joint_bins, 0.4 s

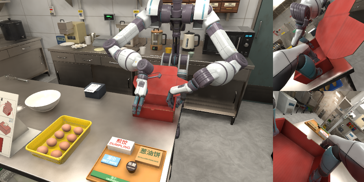R joints 76 34 -74 96 22 -70 60, 799 -82 855, 12 -11 -99, 99 7 11, 107, tips 24 -5 154, 30 122 155, 6 122 155. L joints 62 35 -44 85 87 -75 -59, 717 121 859, 0 -9 -100, -4 100 -9, 3, tips 22 -46 153, 31 -69 155, 5 -69 154. Torso joints 505. Base. Camera 1638 207 1464, -82 -30 -49, -33 94 -2

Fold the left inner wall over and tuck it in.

130 135 120 131 122 143 106 228 126 127 128 128 128 128 128 128 128 128 128 128 128 128 128 128 0 128 128 128 128 129 128 128 128 128 128 128 128 128
